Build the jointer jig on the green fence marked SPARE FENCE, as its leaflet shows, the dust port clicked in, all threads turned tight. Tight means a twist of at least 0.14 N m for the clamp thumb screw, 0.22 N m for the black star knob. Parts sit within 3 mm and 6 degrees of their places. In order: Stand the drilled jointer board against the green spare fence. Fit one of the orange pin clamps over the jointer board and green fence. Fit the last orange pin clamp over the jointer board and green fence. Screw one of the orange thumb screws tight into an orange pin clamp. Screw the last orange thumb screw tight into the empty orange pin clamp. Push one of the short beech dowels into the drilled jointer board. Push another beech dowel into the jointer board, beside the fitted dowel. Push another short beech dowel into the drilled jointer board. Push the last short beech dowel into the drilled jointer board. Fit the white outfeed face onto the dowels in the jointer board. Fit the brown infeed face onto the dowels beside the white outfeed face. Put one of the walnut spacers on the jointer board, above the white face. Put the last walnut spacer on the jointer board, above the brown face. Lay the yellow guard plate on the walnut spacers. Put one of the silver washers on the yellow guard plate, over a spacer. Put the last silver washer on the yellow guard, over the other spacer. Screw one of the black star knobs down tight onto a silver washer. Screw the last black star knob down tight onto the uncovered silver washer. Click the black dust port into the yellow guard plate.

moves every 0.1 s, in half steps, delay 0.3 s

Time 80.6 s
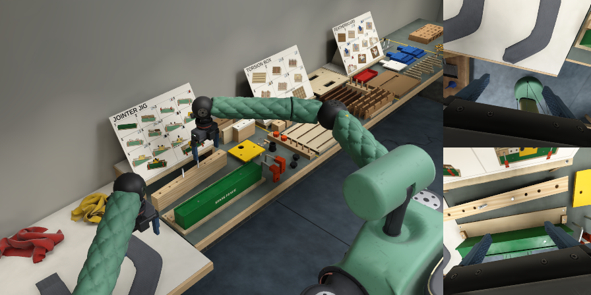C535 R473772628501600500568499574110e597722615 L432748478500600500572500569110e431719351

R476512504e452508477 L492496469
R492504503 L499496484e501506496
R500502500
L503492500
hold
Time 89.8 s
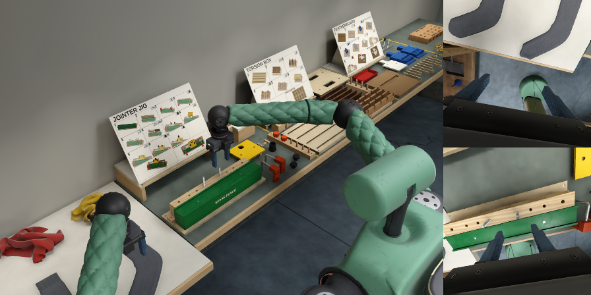C535 R498772616500600500575500566048e628723622 L427748463500600500572500569110e436721340

R609532538500506500500e595520499
R610532540500506500500e596520494
R603528538500506500500e585516492
R596530534499506499500e575518490
R579526528e559512489
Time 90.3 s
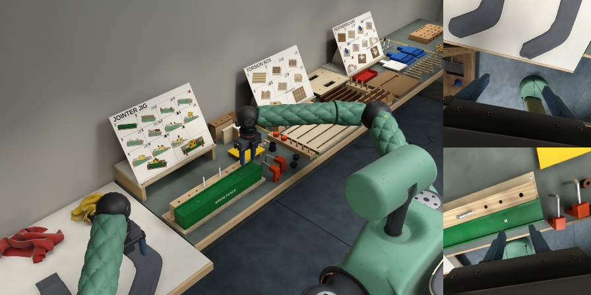C535 R524780625500600500578500563048e652726623 L427748462500600500572500569110e436722340

R565522523500504500500
R542514514
R525508509
R513504504
hold
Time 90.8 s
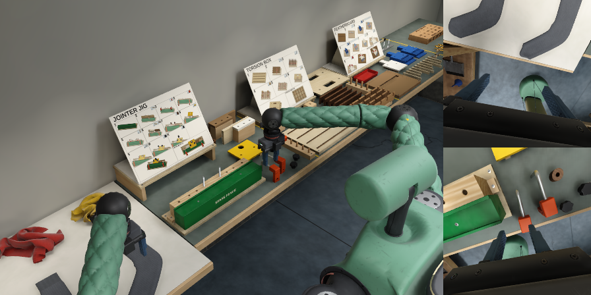C535 R549789634500600500581500559048e676729619 L427747463500600500572500570110e436722340

hold
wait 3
R501500499
hold
R501498499
hold
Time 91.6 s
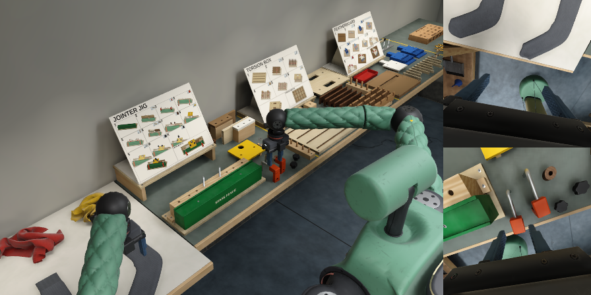C535 R551790635500600500581500559048e677730619 L427747463500600500572500569110e436721340

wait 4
R503504500
R504512499500498500500
R504520499500496500500
R506526500500494500500
R504530501
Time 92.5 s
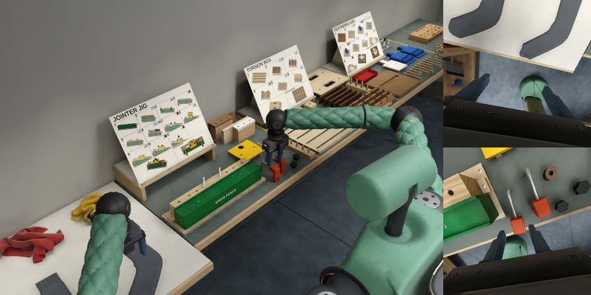C535 R551791635500600500581500559048e677730619 L427747463500600500572500569110e436721340

R503528500501496501500
R501520499
R504512499
hold
hold
